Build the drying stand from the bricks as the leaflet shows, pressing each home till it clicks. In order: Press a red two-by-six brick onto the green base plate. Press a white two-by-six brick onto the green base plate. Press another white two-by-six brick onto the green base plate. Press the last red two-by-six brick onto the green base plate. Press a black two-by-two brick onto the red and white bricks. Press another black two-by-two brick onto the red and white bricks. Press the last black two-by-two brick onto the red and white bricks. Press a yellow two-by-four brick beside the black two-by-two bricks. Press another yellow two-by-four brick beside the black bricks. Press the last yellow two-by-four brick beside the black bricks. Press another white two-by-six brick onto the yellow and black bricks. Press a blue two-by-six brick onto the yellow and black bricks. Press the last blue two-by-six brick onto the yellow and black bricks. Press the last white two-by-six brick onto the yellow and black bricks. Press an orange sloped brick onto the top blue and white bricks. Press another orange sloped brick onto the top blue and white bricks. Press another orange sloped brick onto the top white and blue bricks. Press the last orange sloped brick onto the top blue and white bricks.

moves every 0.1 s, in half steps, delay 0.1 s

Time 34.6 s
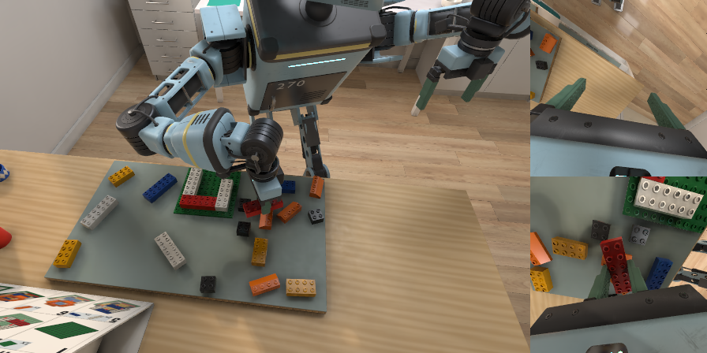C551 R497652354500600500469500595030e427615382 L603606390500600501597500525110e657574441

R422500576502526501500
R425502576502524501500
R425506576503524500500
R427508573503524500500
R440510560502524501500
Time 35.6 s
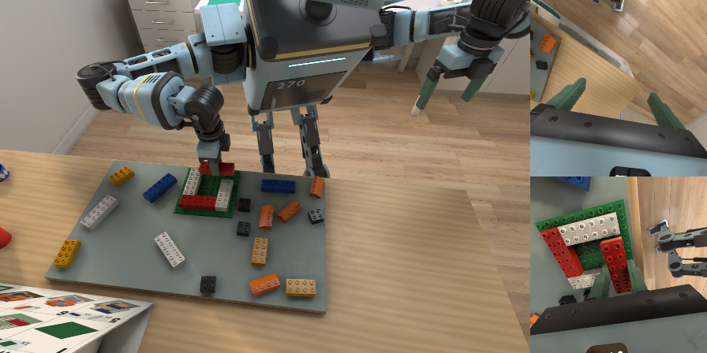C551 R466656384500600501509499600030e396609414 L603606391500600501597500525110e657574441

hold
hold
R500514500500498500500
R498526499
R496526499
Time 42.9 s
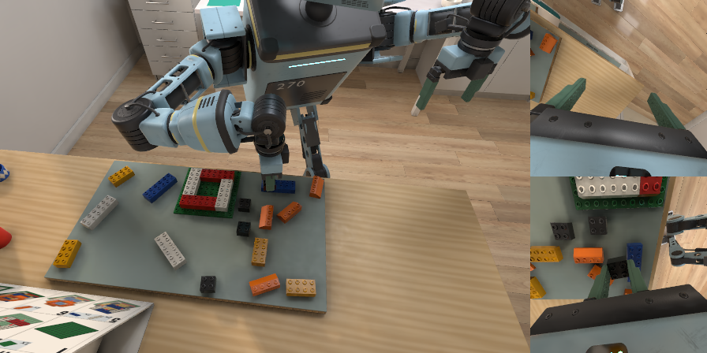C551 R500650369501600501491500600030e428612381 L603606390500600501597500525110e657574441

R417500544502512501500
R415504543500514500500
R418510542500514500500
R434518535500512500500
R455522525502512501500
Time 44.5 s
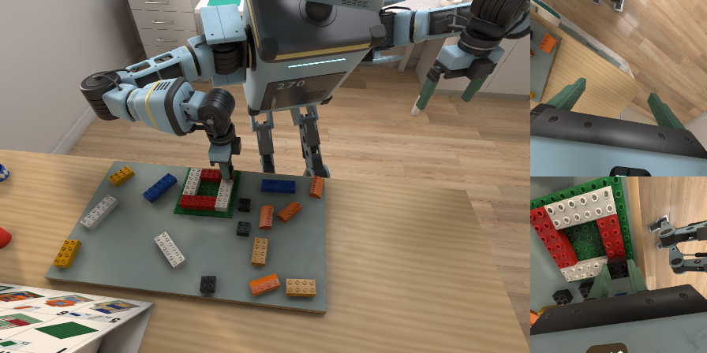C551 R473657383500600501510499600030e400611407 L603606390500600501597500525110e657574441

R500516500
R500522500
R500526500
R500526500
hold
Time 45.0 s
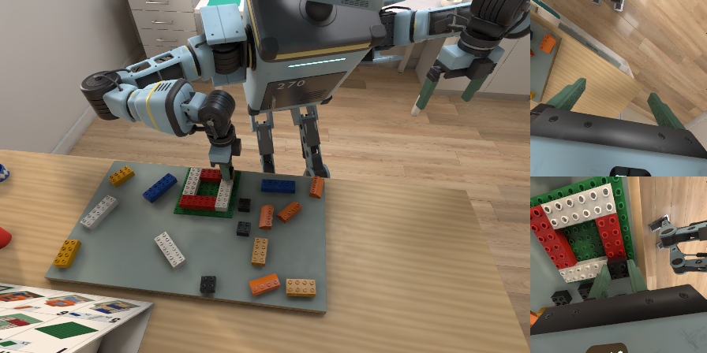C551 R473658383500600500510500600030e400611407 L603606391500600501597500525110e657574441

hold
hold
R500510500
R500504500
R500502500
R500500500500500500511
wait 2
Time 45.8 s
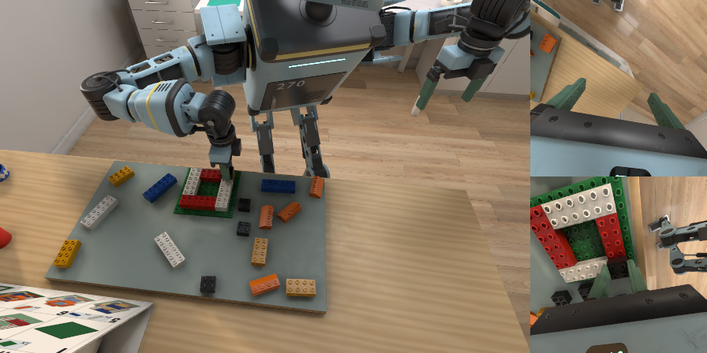C551 R473658383500600500510500600030e400611407 L603606390500600501597500525110e657574441

hold
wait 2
R501474498
R505452494500500500504e507484488
R520454465e530488462
R536472434502500501508e543500442
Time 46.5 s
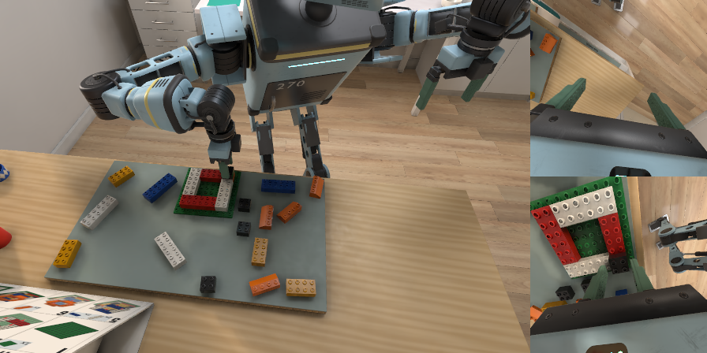C551 R474653382501600500510500600041e401609406 L603606390500600501597500525110e657574441

R547500418502502501500e554510435
R547524418
R537536437499502502500
R525536456497502500500
R513526477498502499500
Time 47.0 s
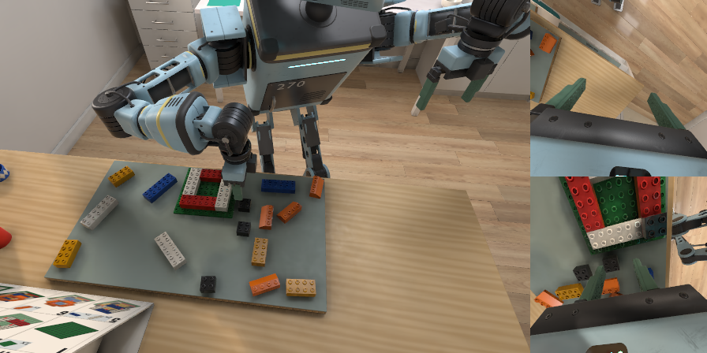C551 R484653365500600501511499599049e414612391 L603606390500600501597500525110e657574441

R505514491
hold
R500502500
hold
hold
R500514497
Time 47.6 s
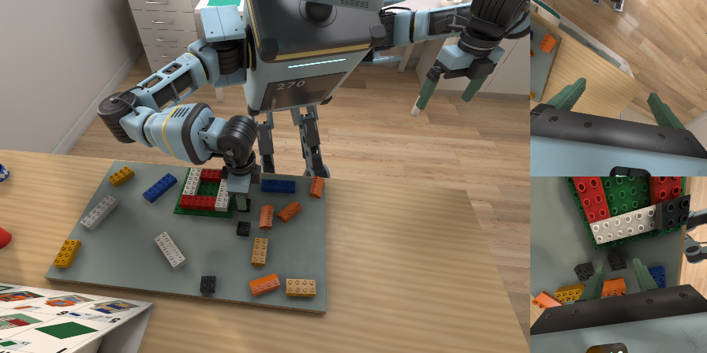C551 R486658360500600501512499599049e416614390 L603606390500600501597500525110e657574441

R500528497500498500500
R500530497
R500524500
R500516500
R500508500
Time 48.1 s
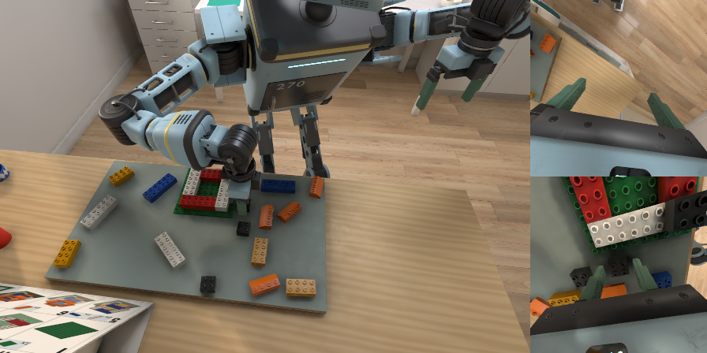C551 R486663360500600501511499599049e416616390 L603606390500600501597500525110e657574441

hold
hold
R500500500500500500471
hold
hold
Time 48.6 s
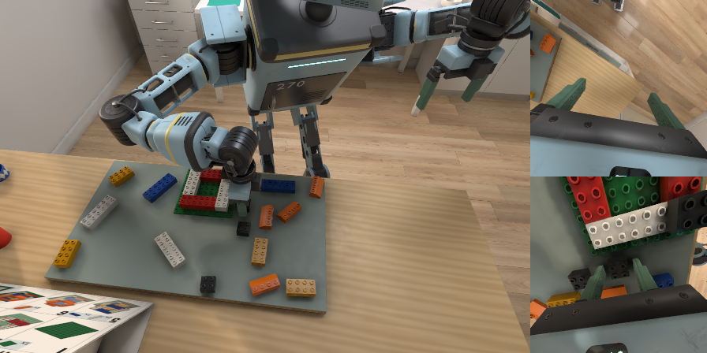C551 R486664360500600501511499599043e415617390 L603606390500600501597500525110e657574441

hold
hold
hold
R497476500
R490452500
R463446499
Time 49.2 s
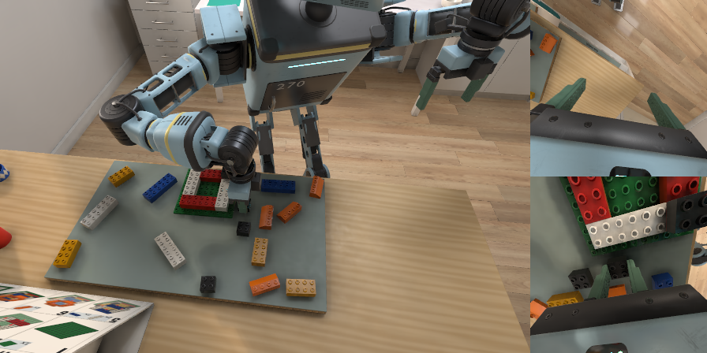C551 R486663360500600501511499599030e415616390 L603606390500600501597500525110e657574441

R436452498
R433474498500498500500
R447498499
R472512501
R491512498
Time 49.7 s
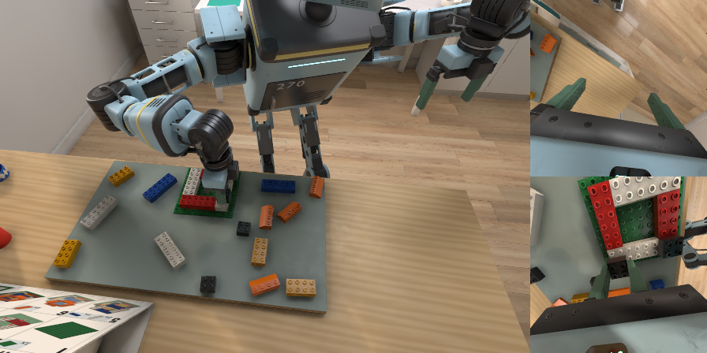C551 R472653360501600501510499600030e407612398 L603606391500600501597500525110e657574441

R498510499
hold
hold
hold
R500506500
R500510500
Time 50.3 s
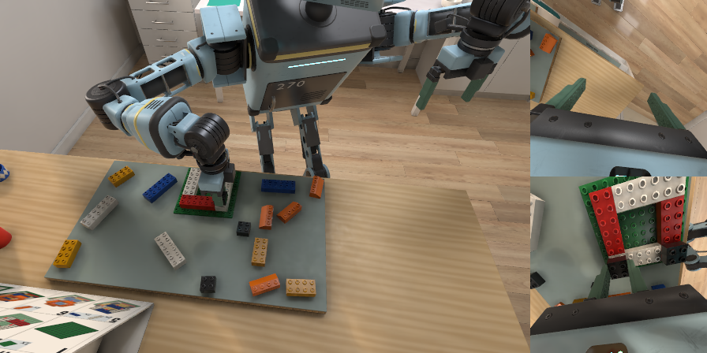C551 R471655359500600501510499600030e406612399 L603606390500600501597500525110e657574441

R500510500
R500508500
R502510501
R500514500e499496502
R500520500
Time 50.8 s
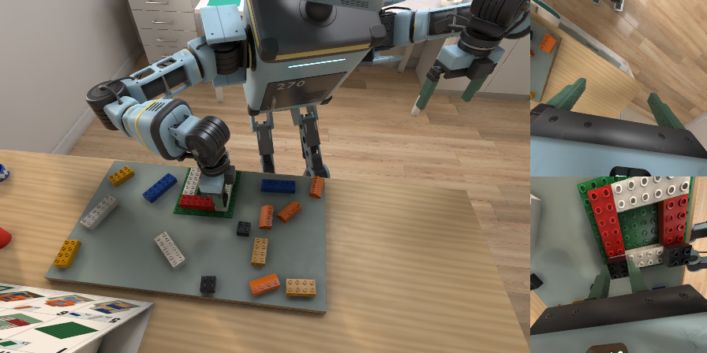C551 R471657359500600500510500600030e406613399 L603606391500600501597500525110e657574441

R500522500
hold
hold
R500512500
R500504500
R500502500
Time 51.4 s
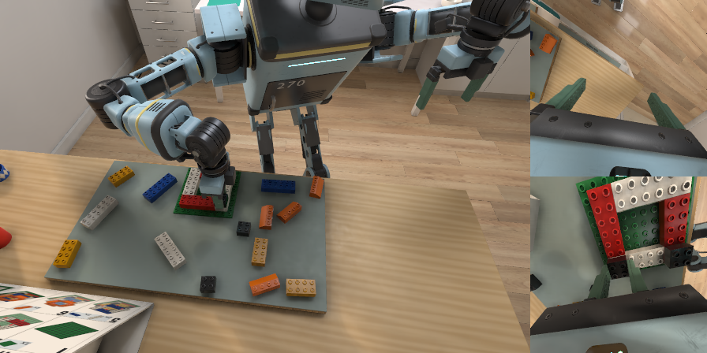C551 R471658359500600500510500600030e406612400 L603606391500600501597500525110e657574441

R500500500500500500511
hold
hold
hold
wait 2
R501476498
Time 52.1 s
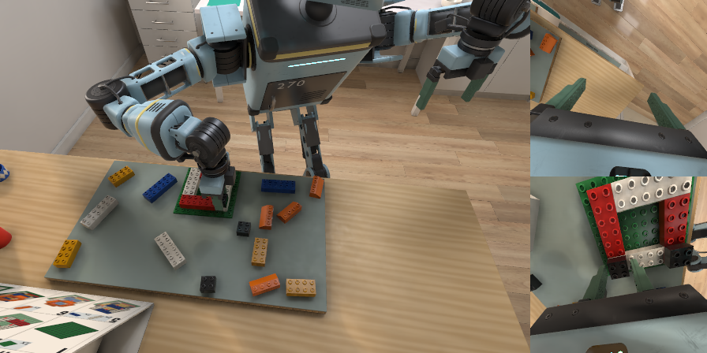C551 R471658359500600500510499600041e406612400 L603606390500600501597500525110e657574441

R506454492500500500504
R525462471
R544484451500502500504
R553504442500504500500
R552518444500504500500
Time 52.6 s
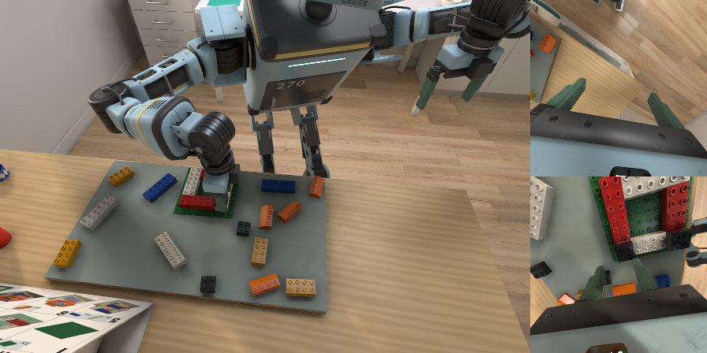C551 R476651353501600501510499599049e412611393 L603606391500600501597500525110e657574441

R543526452500504500500e547508463
R531530464499504502500e535506474
R519522479497504500500
R509514492498502499500
R501506498
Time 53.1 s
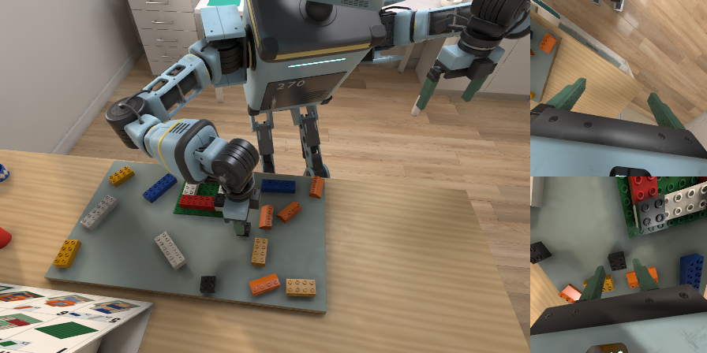C551 R487657342500600501514499599049e423614384 L603606390500600501597500525110e657574441

hold
hold
R500512500
R498526499500498500500
R498530499
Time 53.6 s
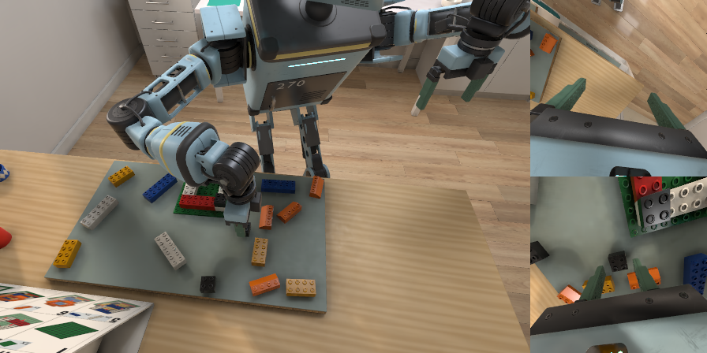C551 R487660342501600501514499599049e423615384 L603606390500600501597500525110e657574441

R500524500
R500516500
R500508500
hold
hold
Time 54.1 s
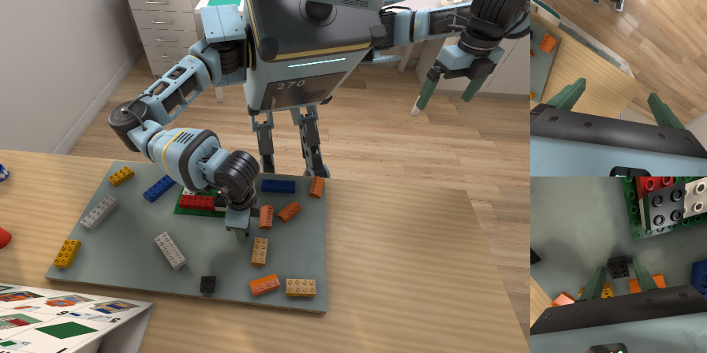C551 R487664342501600501514499599049e423617385 L603606390500600501597500525110e657574441

R500500500500500500471
hold
hold
hold
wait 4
R499476502
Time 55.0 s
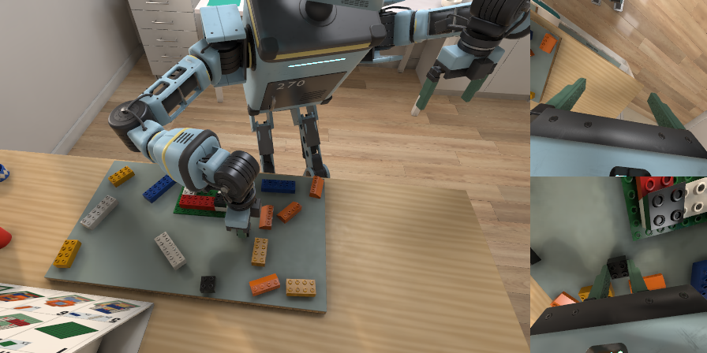C551 R487664342501600501514499599030e423617385 L603606390500600501597500525110e657574441

R493450505
R473440515
R450442524
R430458534500498500500
R421474539
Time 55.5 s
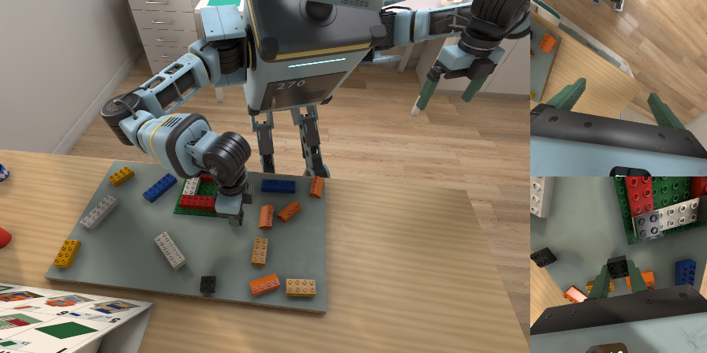C551 R481653345501600500514500599030e418612388 L603606390500600501597500525110e657574441

R418490542503498500500
R418498542
R417508541500498500500
R421514539
R434518532500498500500
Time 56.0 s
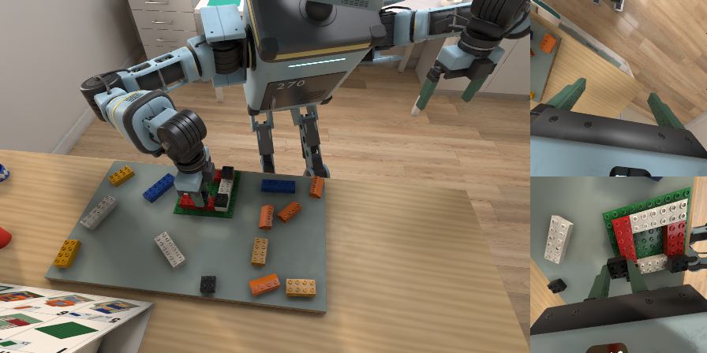C551 R458650356501600500512500599030e401609406 L603606390500600501597500525110e657574441

R453522524502496501500
R474520513
R492514504
R497508500
R500504500
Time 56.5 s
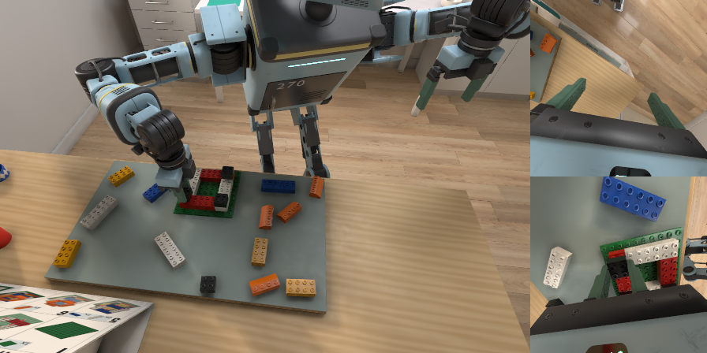C551 R447655362501600500510499600030e394607417 L603606390500600501597500525110e657574441

R500502500
hold
hold
R500504500
R500510500
R498510499
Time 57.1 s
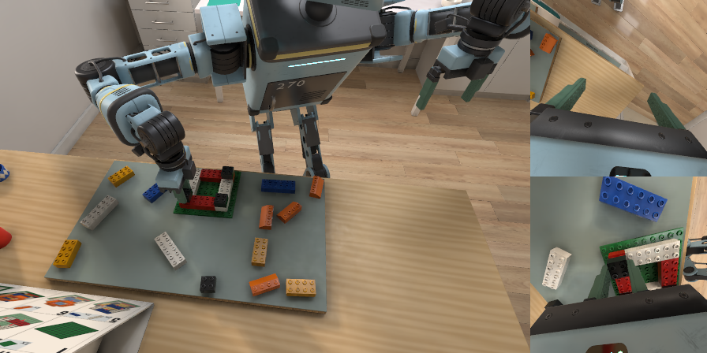C551 R447656362500600500510499600030e394607417 L603606390500600501597500525110e657574441

R500508500
R500510500
R500514500
R500520500
R500522500500500500500
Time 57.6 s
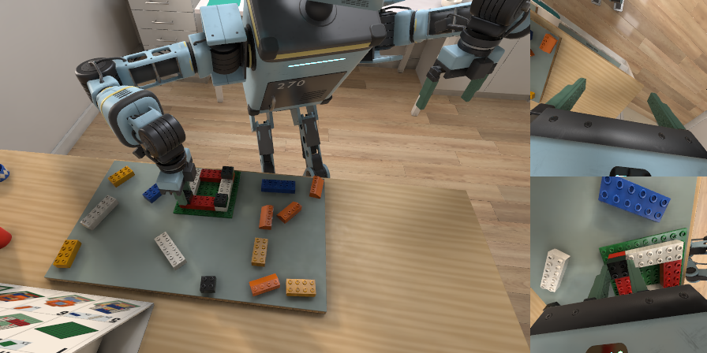C551 R447658362500600500510500599030e394608418 L603606391500600501597500525110e657574441

hold
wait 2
R500512500
R500504500
R500502500
R500500500501500498511
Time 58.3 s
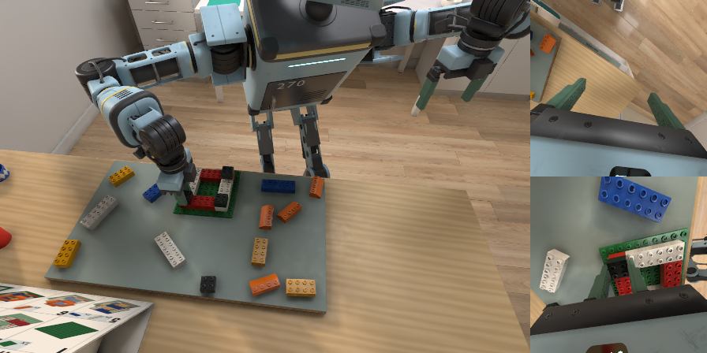C551 R447658362500600500510500599030e394608418 L603606391500600501597500525110e657574441

hold
R500500500500500500500
hold
hold
hold
R501476498
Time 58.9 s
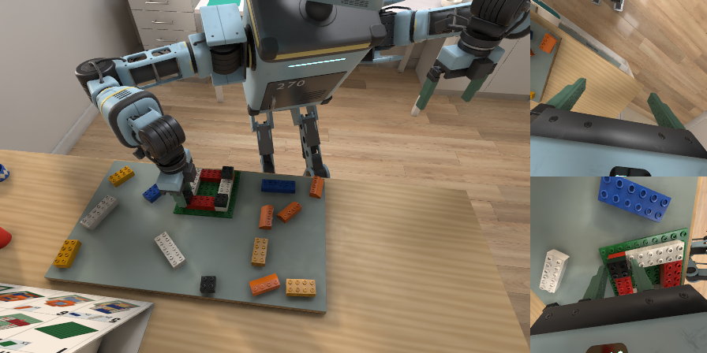C551 R447658362501600500510500599041e394608418 L603606390500600501597500525110e657574441

R505452491500500500503
R515452461e519494459
R526468431500496500500e536500434
R532482414e547508425
R536498409499496502503e556514422
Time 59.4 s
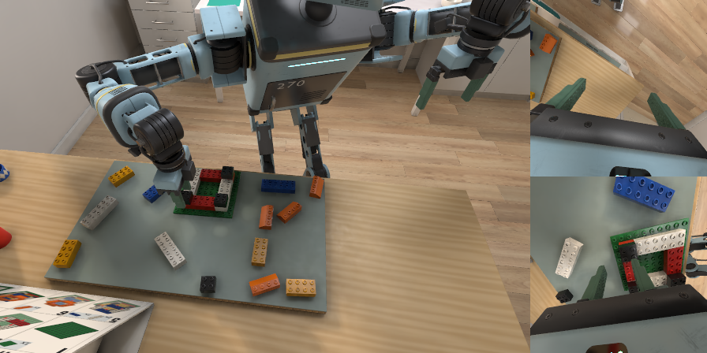C551 R450649354501600500509500600044e398607410 L603606391500600501597500525110e657574441

R538506410499494502500
R537510412500494500500
R535514410500494500500
R533518409497494500500
R535522410497494500500
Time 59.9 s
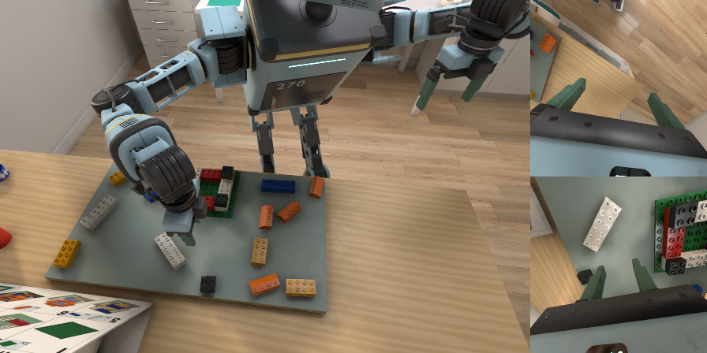C551 R460650329501600502504498600047e415610390 L603606390500600501597500525110e657574441

R534524415499496502503
R527524430499496502500
R519524446497494500500e552496472
R509518466
R504510485
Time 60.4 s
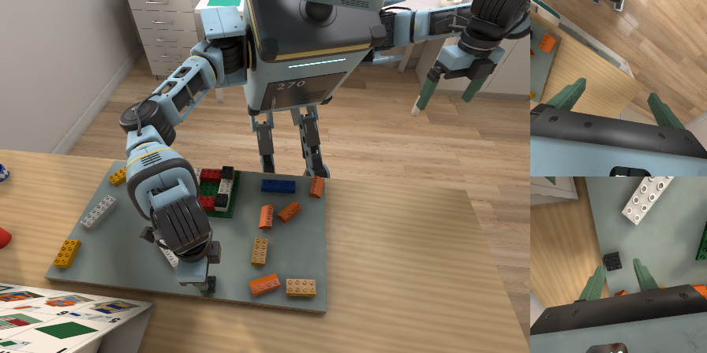C551 R468656309501600502499498600050e434611377 L603606390500600501597500525110e657574441

R501506496
R498504499
hold
hold
R500514503
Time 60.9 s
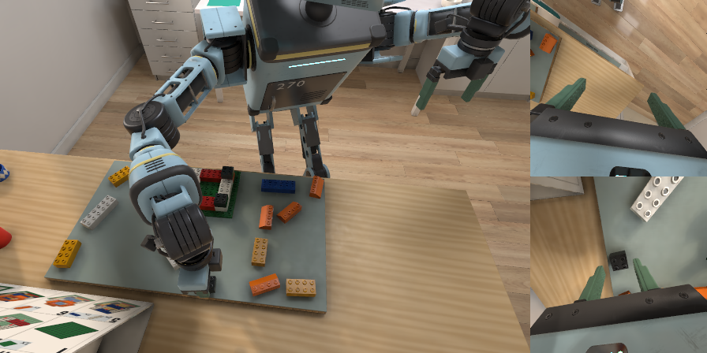C551 R469658307501600501498499600050e436611376 L603606390500600501597500525110e657574441

R500526503
R500528500
R500522500
R500516500
R500508500
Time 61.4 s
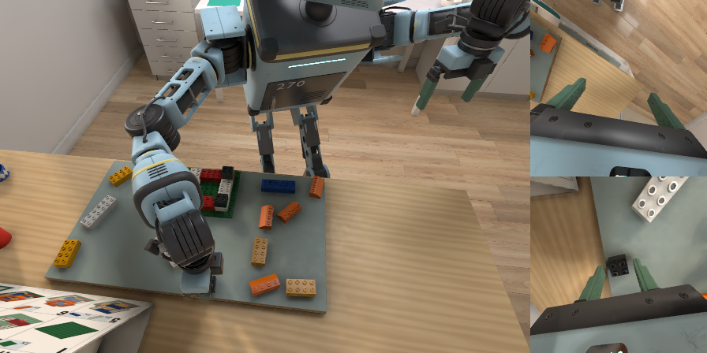C551 R469663307501600501498499600050e436614377 L603606390500600501597500525110e657574441

R500504500
hold
R500500500
R500500500500500500470
hold
hold
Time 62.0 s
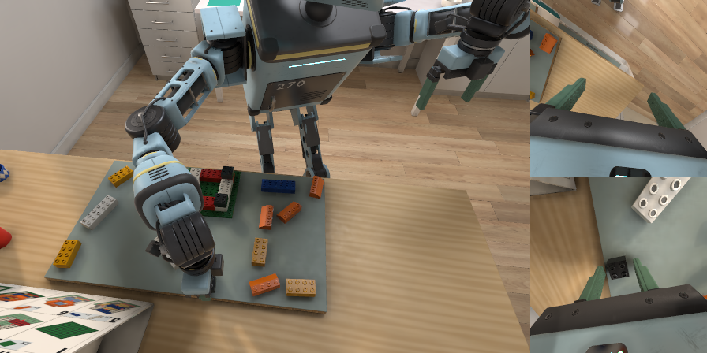C551 R469665307501600501498499600050e436615377 L603606390500600501597500525110e657574441

hold
hold
hold
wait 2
R499476504
R499454514
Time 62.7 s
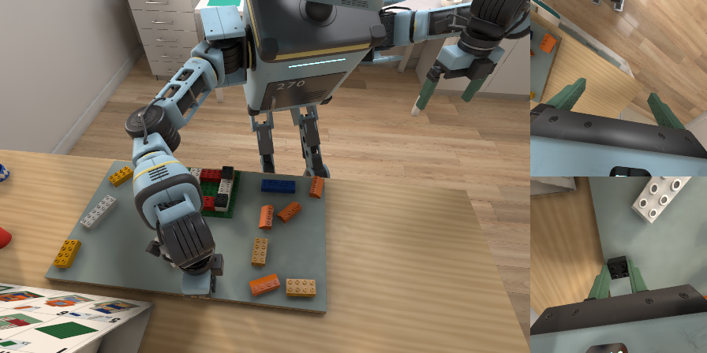C551 R469664307501600501498499600030e436615377 L603606390500600501597500525110e657574441

R491450544500502500500
R482462575
R476472588501504498500
R477480594503504500500e428494550
R476484595503504500500e428488555
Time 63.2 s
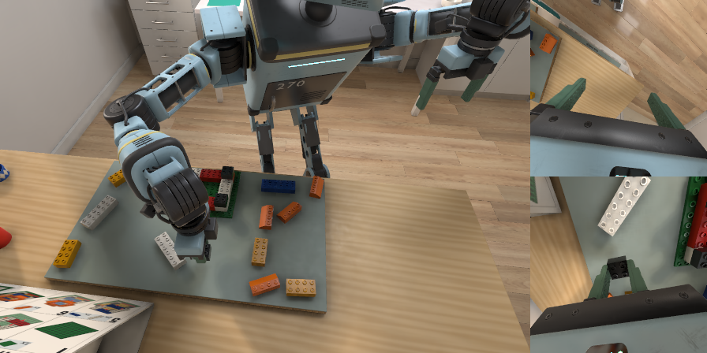C551 R465653323501600500501500600030e422612384 L603606390500600501597500525110e657574441

R474488597503504500500
R474490597503504500500
R477492597501504498500
R477496597501504498500
R476498595503504500500
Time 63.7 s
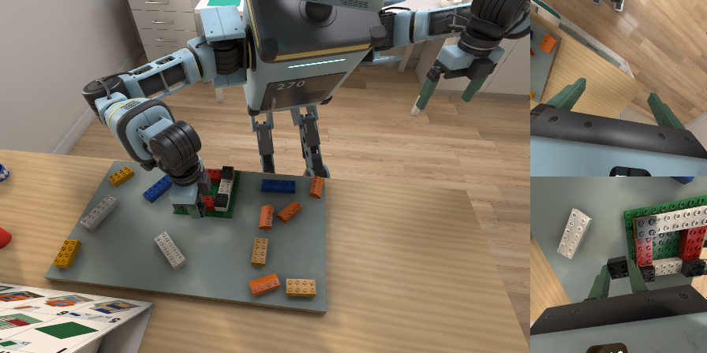C551 R458650350501600500504500600030e405610401 L603606390500600501597500525110e657574441

R476500595503504500500
R477502597
R477506597501504498500
R475512593
R480516574502504501500
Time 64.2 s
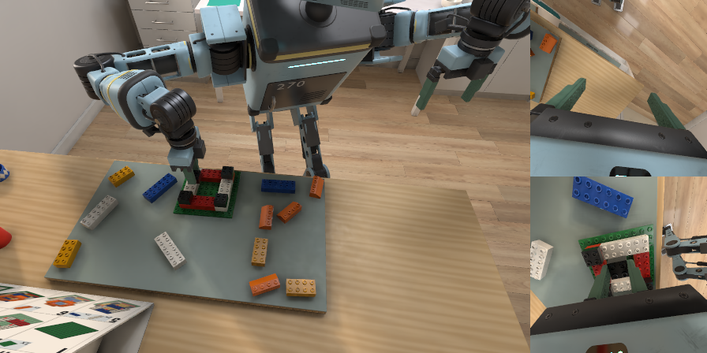C551 R452651376501600500508500600030e392606421 L603606390500600501597500525110e657574441

R488520554502504501500
R493518528
R497514510501502498500
R499510502
hold
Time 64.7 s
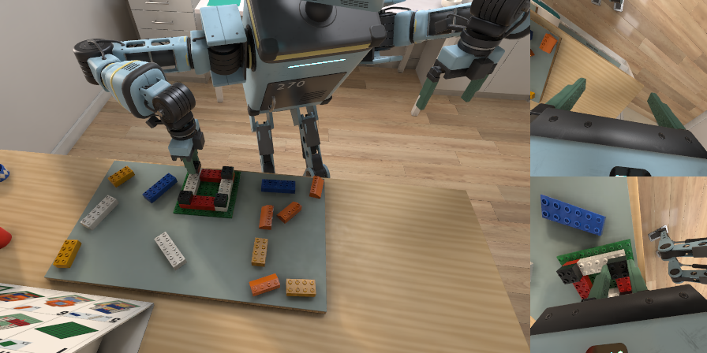C551 R449655386501600501510499599030e389602433 L603606390500600501597500525110e657574441

hold
hold
R500506500
R500510500499498502500
R500510500
R500508500
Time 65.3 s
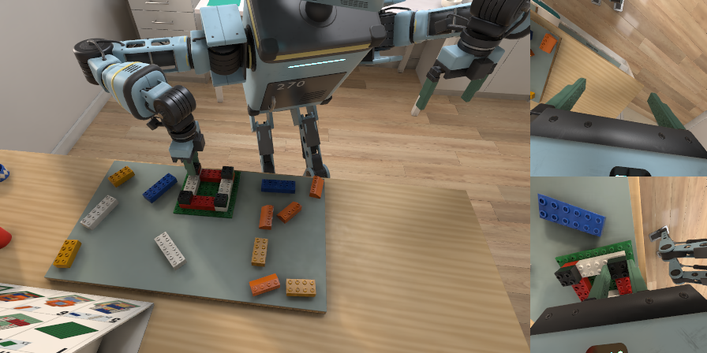C551 R449657385500600500509500600030e389602434 L603606390500600501597500525110e657574441

R500510500
R500516500
R500524500
R500522500
hold
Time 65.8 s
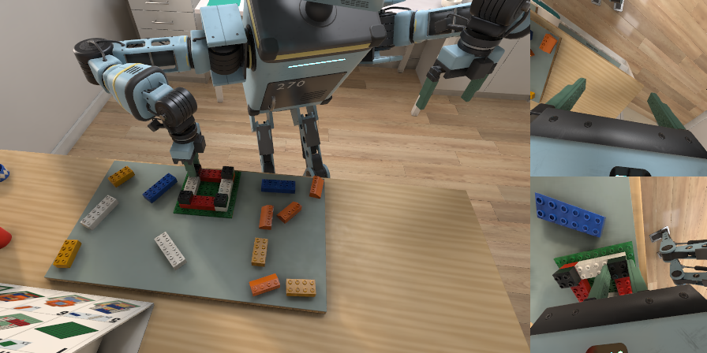C551 R449658385500600500509500600030e389602433 L603606391500600501597500525110e657574441

hold
hold
R500512500
R500504500
R500502500
R500500500503500500511
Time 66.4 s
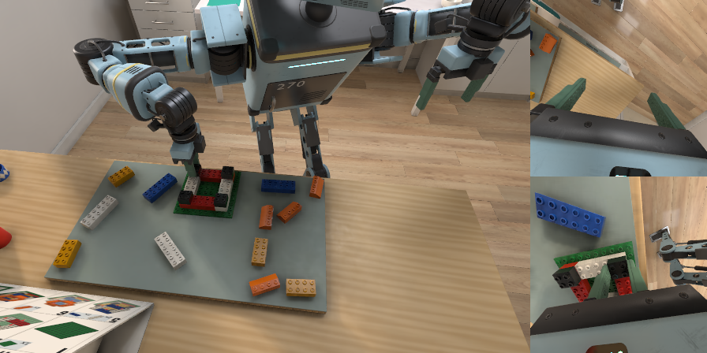C551 R449658385500600500509500600030e389602433 L603606390500600501597500525110e657575441

hold
R500500500500500500500
hold
hold
hold
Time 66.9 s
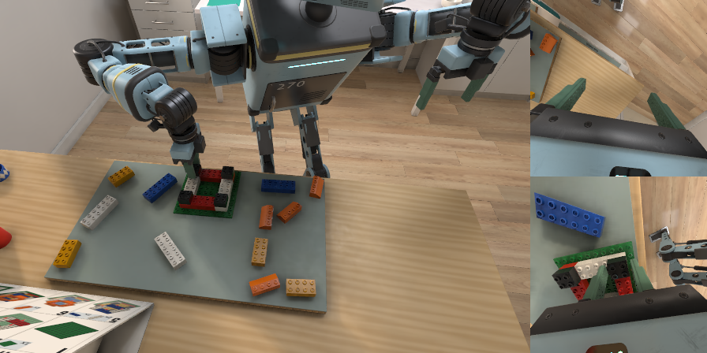C551 R449658385500600500509500600041e389602433 L603606390500600501597500525110e657574441

R497476500
R490456500500498500503
R466462498500488500500
R440480499500478500500e490492551
R428492497500470500500e490490561
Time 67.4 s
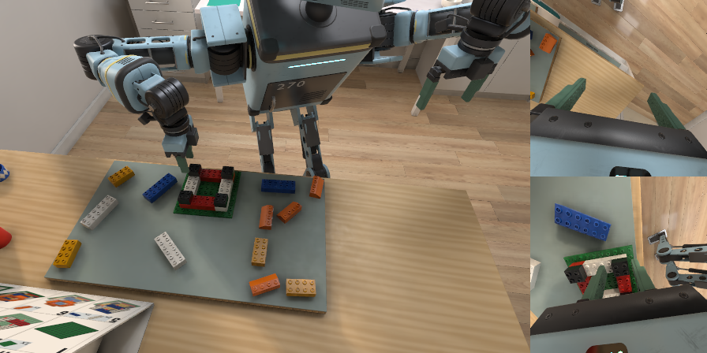C551 R444651385500600500503500600044e388601436 L603606390500600501597500525110e657574441

R426500497500466500503e495490555
R426504497500464500500
R427504496500464500500
R427506499500464500500
R427506499499464502500
